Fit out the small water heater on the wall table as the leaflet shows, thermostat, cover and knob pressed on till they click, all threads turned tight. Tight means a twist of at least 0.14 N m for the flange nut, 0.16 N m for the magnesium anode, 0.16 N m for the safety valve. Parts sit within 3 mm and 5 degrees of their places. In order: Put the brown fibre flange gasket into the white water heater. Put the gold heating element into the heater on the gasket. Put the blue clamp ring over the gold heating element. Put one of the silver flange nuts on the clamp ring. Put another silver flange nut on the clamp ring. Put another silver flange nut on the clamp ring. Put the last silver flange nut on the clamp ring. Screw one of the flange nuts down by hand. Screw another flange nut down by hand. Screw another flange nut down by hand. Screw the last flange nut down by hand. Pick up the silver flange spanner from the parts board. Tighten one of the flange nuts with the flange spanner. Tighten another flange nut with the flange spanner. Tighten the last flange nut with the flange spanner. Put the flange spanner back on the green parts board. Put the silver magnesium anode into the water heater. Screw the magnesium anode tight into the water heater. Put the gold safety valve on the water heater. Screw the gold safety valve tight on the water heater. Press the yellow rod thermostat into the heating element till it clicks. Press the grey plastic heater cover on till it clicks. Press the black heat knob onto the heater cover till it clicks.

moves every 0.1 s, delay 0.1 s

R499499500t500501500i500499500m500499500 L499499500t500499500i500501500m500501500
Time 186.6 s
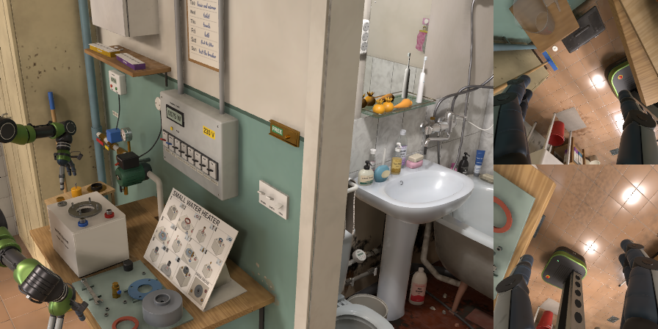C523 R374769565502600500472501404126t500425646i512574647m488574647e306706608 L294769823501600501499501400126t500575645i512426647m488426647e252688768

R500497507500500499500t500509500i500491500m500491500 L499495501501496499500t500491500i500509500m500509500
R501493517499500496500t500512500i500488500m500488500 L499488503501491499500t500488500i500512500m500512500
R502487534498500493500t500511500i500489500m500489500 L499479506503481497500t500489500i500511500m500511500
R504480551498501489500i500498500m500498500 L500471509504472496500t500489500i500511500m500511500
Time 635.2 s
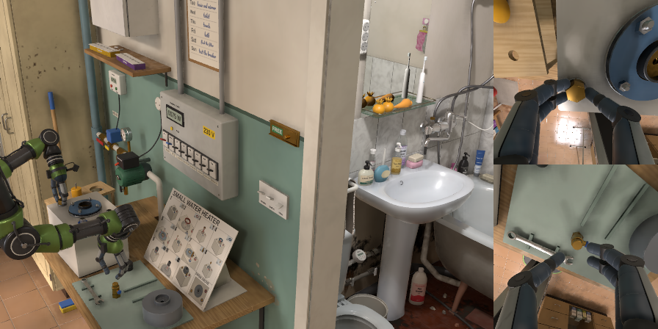C523 R387773647500600500594500465032t500475646i512524646m488524647e339702585 L321745726500600500563500422022t500522646i512483646m488482647e260700670

L498499498500438500500i500496500m500497500
L498499498500434499500t500503500i500497500
L499499498501433499500
L500499498501433499500m500499500
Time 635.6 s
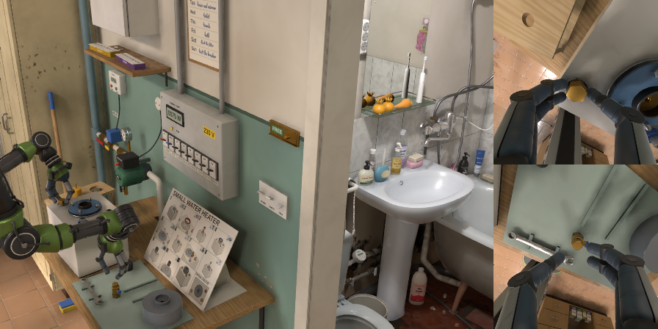C523 R387773647500600500594500465032t500475646i512524646m488524647e339702585 L321745726499600500596501472029t500525645i512479646m488478646e255702662

L500499499501433499500
L501499499501445499500t500493500i500503500m500504500
Lt500491501i500503501
L501499499501486499500t500496500
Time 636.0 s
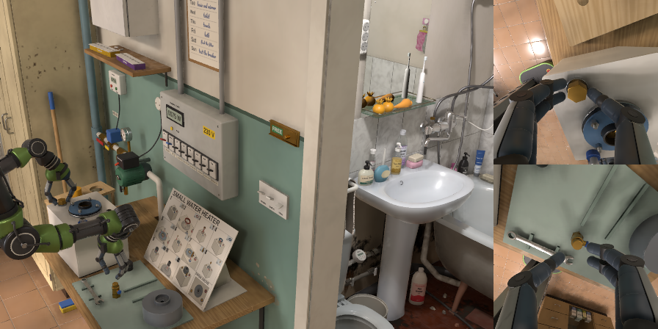C523 R387773647500600500594500465032t500475646i512524646m488524647e339702585 L321745726499600499590501543029t500525645i512479646m488478646e250704654

L499500499501498499500t500502500i500504500m500504500
L498500499500513500500t500495498i500503499m500503499
L498500499500533500500t500485495i500509497m500509497
L499499500500551500500t500476490i500515494m500514494
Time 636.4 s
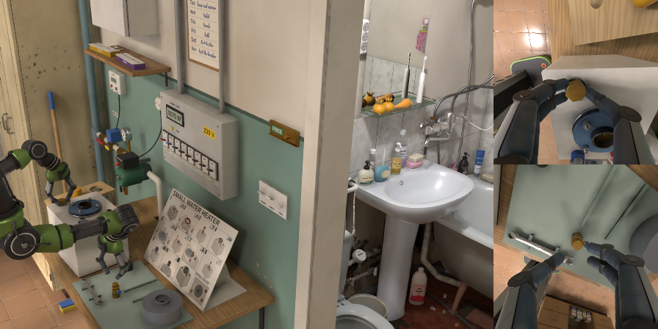C523 R387773647500600500594500465032t500475646i512524646m488524647e339702585 L321745726500600500586500551023t500522645i512482647m488482646e249704653

L499499500500562500500t500476489i500516493m500514494
L499499500500567499500i500516494m500514495
L499499500500568499500t500477490i500517493
L499498500500557499500
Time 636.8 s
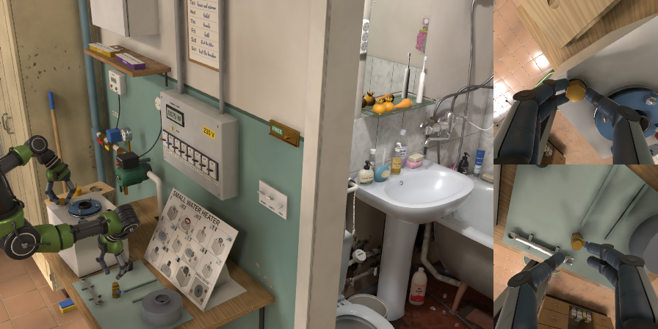C523 R388773647500600500594500465032t500475646i512524646m488524647e339702585 L321745726499600500600501494018t500519644i512482646m488485645e253703659

L499498500499538499500m500513495
hold
hold
Li500520493m500511496
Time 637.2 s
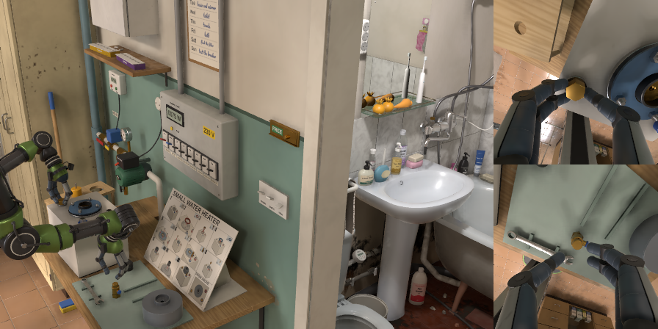C523 R387773646500600500594500465032t500475646i512524646m488524647e339702585 L321745725500600500586500448018t500519644i512481646m488486645e256702665

hold
L500498502501504499500
L500498502501511499500
L500498502501518499500
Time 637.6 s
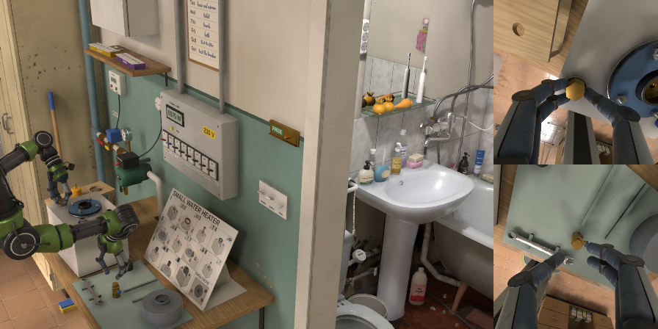C523 R387773646500600500594500465032t500475646i512524646m488524647e339702585 L321745725500600500584500446019t500519644i512480646m488486645e257702665

L500498502500517500500
Lt500478491i500522492
hold
L500499504501504499500
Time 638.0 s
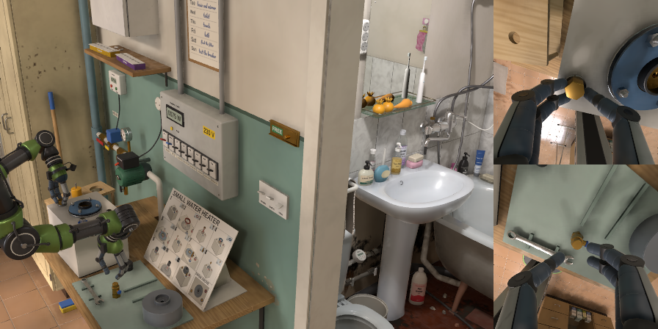C523 R387773646500600500594500465032t500475646i512524646m488524647e339702585 L321745725499600499576500435019t500519645i512479647m488486645e258701667

hold
hold
hold
Lt500488496i500512496m500505498
Lt500501500i500501500m500500501
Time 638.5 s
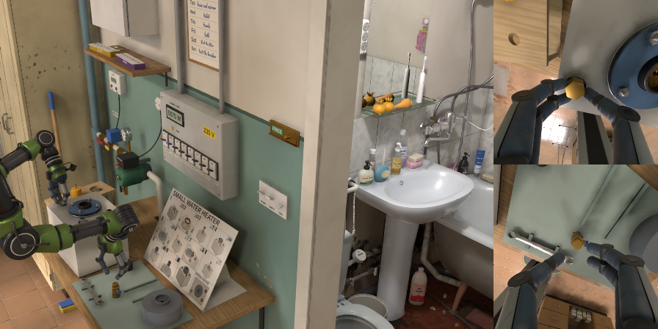C523 R387773646500600500594500465032t500475646i512524646m488524647e339702585 L321745725500600500575500434019t500520645i512479647m488487645e258701667

Lt500501500i500499500m500498500
Lt500502500i500498500m500497500
Lt500502500i500496500m500495500
L502498503t500506500i500493500m500487501
Lt500507500i500496500m500483502
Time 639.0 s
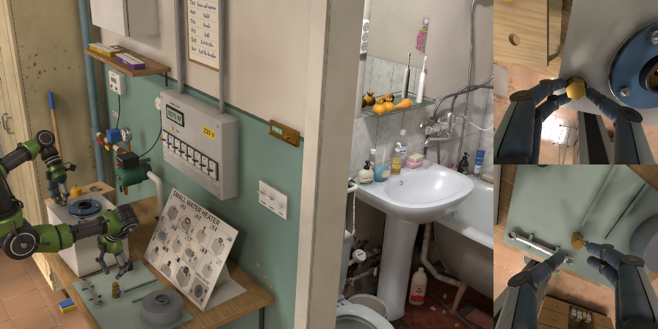C523 R387773646500600500594500465032t500475646i512524646m488524647e339702585 L321745725500600500575500433024t500523645i512477647m488487645e258701667

Lt500505500m500484501
Lt500501500m500494500
Lm500500501
L498499498m500503500
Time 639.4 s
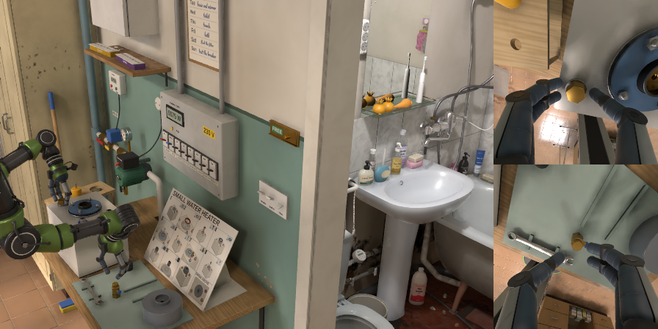C523 R388773647500600499594500465032t500475646i512524646m488524647e339702585 L322745726500600500574500433040t500529645i512473647m488470646e259701668

hold
hold
hold
hold
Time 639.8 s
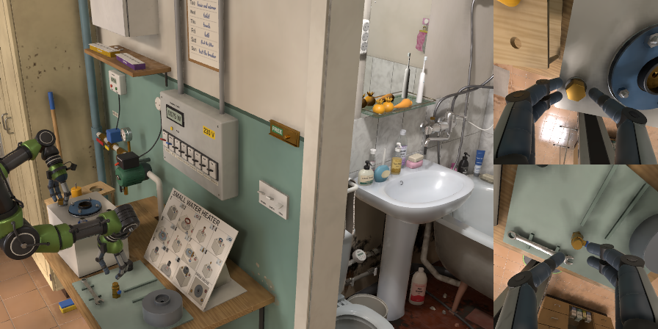C523 R387773646500600500594500465032t500475646i512524646m488524647e339702585 L321745726500600500574500433038t500528645i512473647m488473647e258701668

hold
L499490499t500509500i500491499m500492500
L499481499500499499500m500491500
L499476502503495497500i500492500
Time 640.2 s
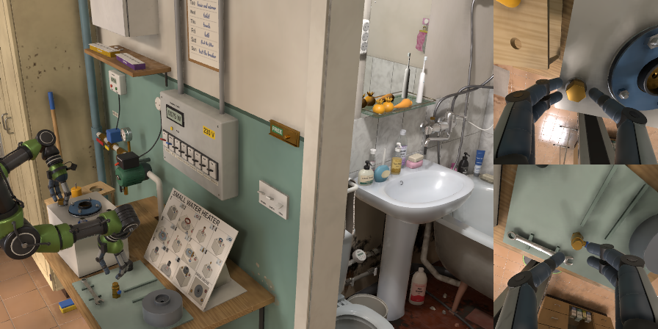C523 R387773647500600500594500465032t500475646i512524646m488524647e339702585 L321744726500600500574500433041t500530645i512472647m488472647e258701668

L499476507505490494500
L499481518508482490500
L499486530509474488500
L498493544509466487500
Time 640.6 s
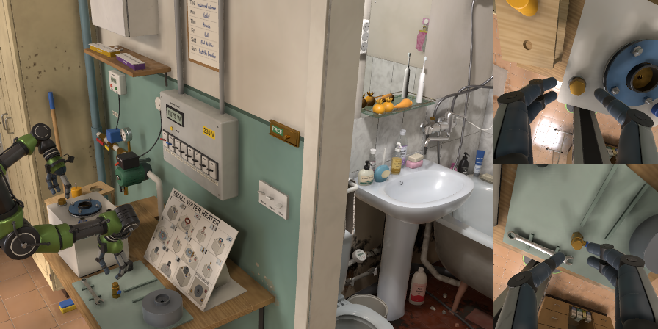C523 R387773647500600500594500465032t500475646i512524646m488524647e339702585 L321737728505600505580499440055t500537645i512464647m488464646e257701666

L499499555506460488500
L499503561502457491500
L500506564497456494500
L501506562493458498500
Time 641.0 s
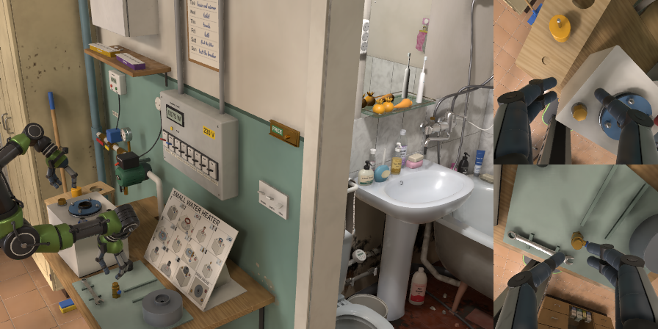C523 R387773646500600500594500465032t500475646i512524646m488524647e339702585 L321736744513598516597491476056t500537645i512464647m488464646e255702666

L501507557491461501500
L501509548489467503500
L501512538489472505500
L501514526489479506500
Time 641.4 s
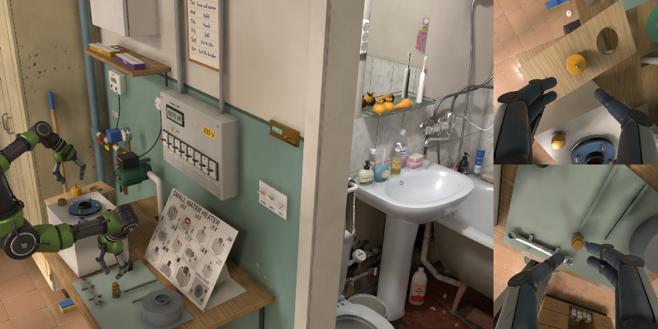C523 R387773647500600500594500465032t500475646i512524646m488524647e339702585 L321739763508599511597490520056t500537645i512464647m488464646e260698678

L501514517491485506500
L500510509
hold
hold
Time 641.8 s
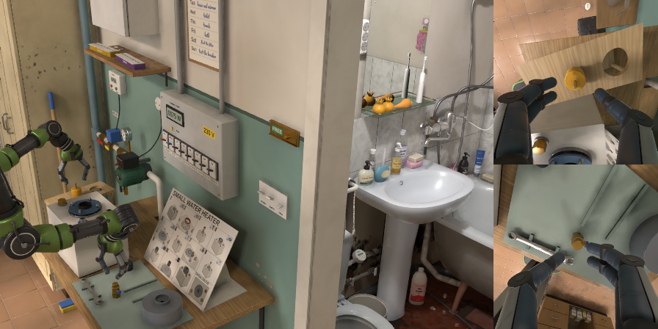C523 R387773647500600500594500465032t500475646i512524646m488524647e339702585 L322743770500600500592499540056t500537645i512464647m488464646e265693686

L499499499500499500500
hold
hold
hold
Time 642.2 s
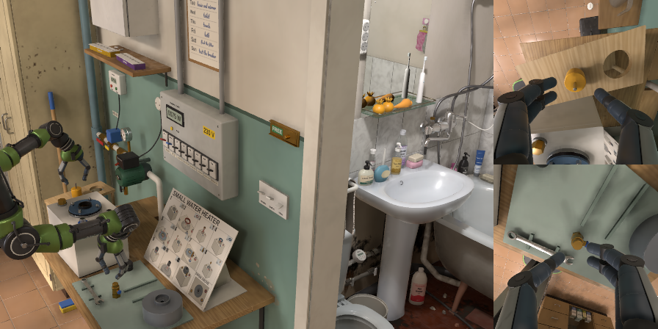C523 R387773647500600500594500465032t500475646i512524646m488524647e339702585 L321744771500600500591500541056t500537645i512464647m488464646e265693687

R500509499
R501518498
R501525498
R501526498
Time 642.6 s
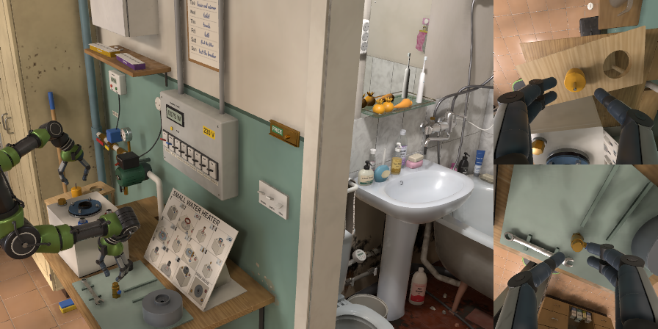C523 R387777646500600499594500465032t500475646i512524646m488524647e339702585 L321744771500600500591500541056t500537645i512464647m488464646e265693687

R500522499
R499517499
hold
R499504499
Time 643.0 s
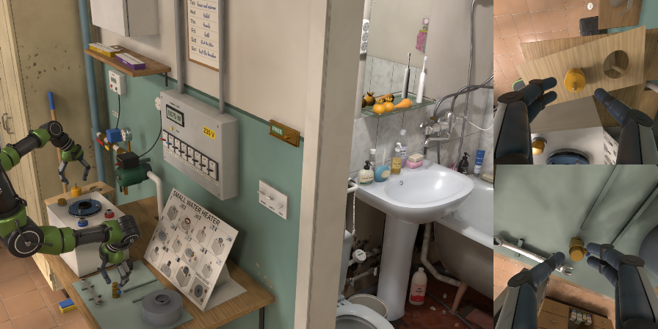C523 R388784646500600499594500465032t500475646i512524646m488524647e341702587 L322744771500600500591500541056t500537645i512464647m488464646e265693687

hold
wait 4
Rt500505500i500496500m500495500
hold
Rt500505500i500496500m500495500
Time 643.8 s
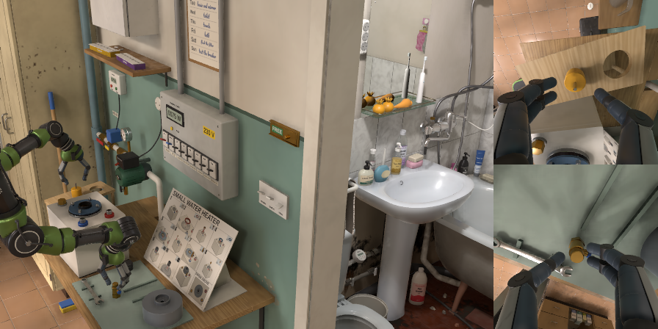C523 R388784646500600500594500465031t500476646i512524646m488524647e341702587 L321744771500600500591500541056t500537645i512464647m488464646e265693687

Rt500505500i500496500m500495500
Rt500505500i500496500m500495500
Rt500505500i500496500m500495500
Rt500505500i500496500m500495500
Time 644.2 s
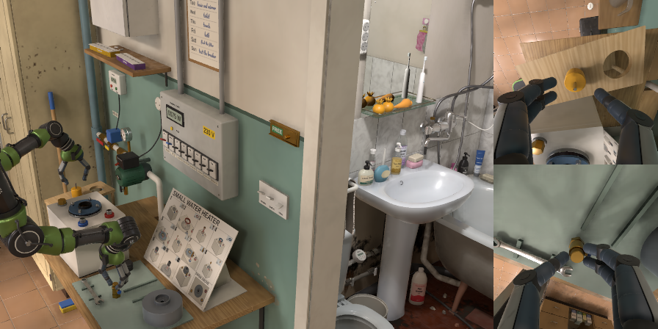C523 R388784646500600500594500465019t500482646i512519646m488517647e341702587 L321744771500600500591500541056t500537645i512464647m488464646e265693687

Rt500503500i500496500m500495500
Rt500499500i500496501m500499500
Rt500502499i500501500m500498499
Rt500507497i500497499m500495498
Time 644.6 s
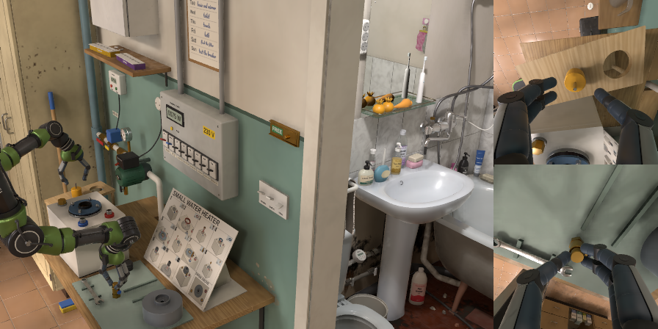C523 R388784646500600500594500465014t500484646i512515647m488514647e341702587 L321744771500600500591500541056t500537645i512464647m488464646e265693687

Rt500512495i500494497m500492497
Rt500513495i500492497m500490496
Ri500492497
Rm500489496
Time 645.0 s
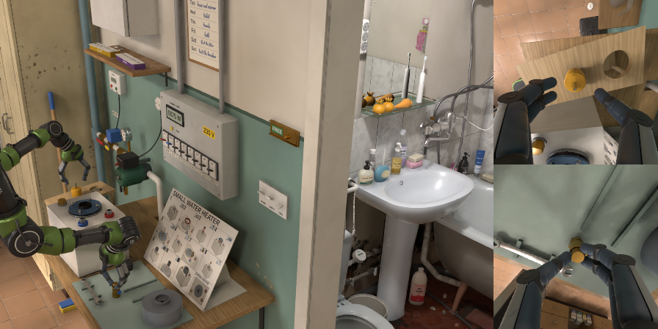C523 R388784646500600499594500465011t500487645i512515646m488514647e341702587 L321744771500600500591500541056t500537645i512464647m488464646e265693687

Ri500491497
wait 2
R499497499
R499493499
R499487500501501499500
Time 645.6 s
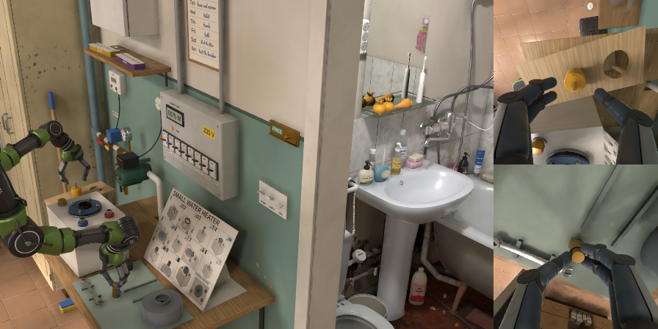C523 R388784646500600499594500465011t500487645i512515647m488514647e341702587 L321744771500600500591500541056t500537645i512464647m488464646e265693687

R498479501503501498500
R494465505508501494500
R488452510513501491500i500490496m500488495
R479441519517502489500
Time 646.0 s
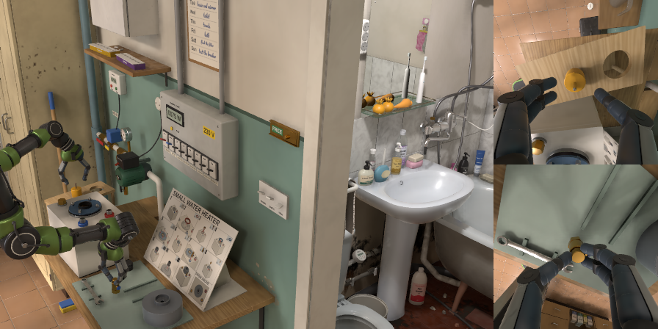C523 R387779647502600503593499464011t500487645i512515647m488514647e338703584 L322744771500600500591500541056t500537645i512464647m488464646e265693687

R472436527519502489500
R468434532518502492500
R467433536515502495500
R467433537510502500500
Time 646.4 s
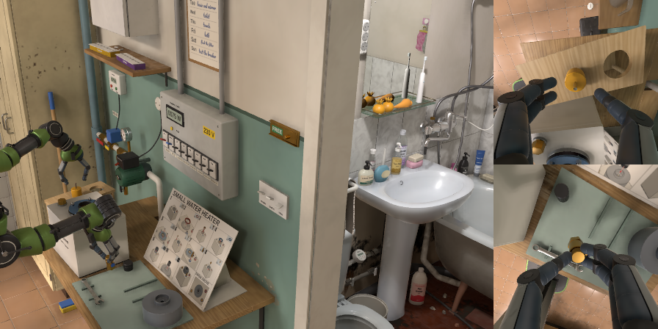C523 R380759655514597521592495462011t500487645i512515646m488514647e327704575 L321744771500600500591500541056t500537645i512464647m488464646e265693687

R467434538506502503500
R467435539500502506500
R465438541494503508500
R464450543489503510500
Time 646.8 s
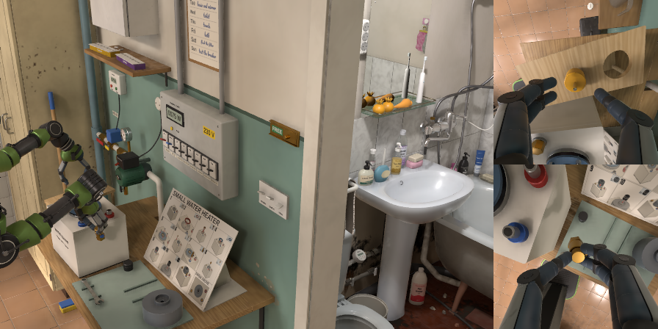C523 R369738667514595528591499459011t500487645i512515646m488514647e328704576 L321744771500600500591500541056t500537645i512464647m488464646e265693687

R463464544486502510500
R467480540485502509500
R472491533485501507500
R480502523487501505500
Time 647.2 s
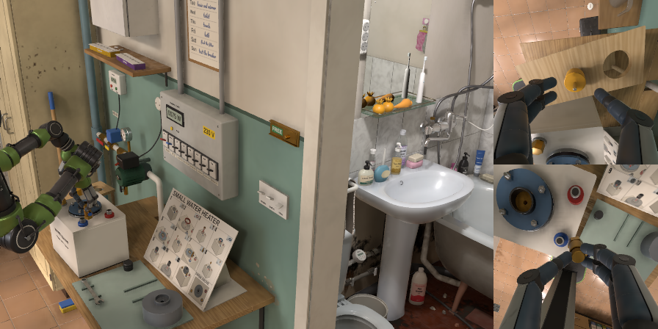C523 R358725681505599515590502456011t500487645i512515646m488514647e336702592 L321744771500600500591500541056t500537645i512464647m488464646e265693687

R486508515489501503500
R493508507493500502500
hold
R499501499499500501500 L500499498
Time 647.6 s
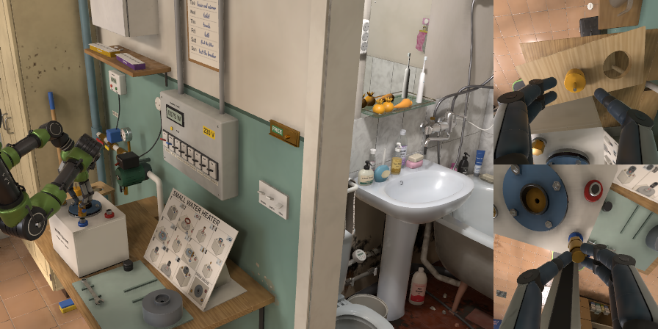C523 R352727687501600501589500455011t500487645i512515646m488514647e338699602 L321744771500600500591500541056t500537645i512464647m488464646e265693687

Ri500489495m500487495
hold
hold
hold
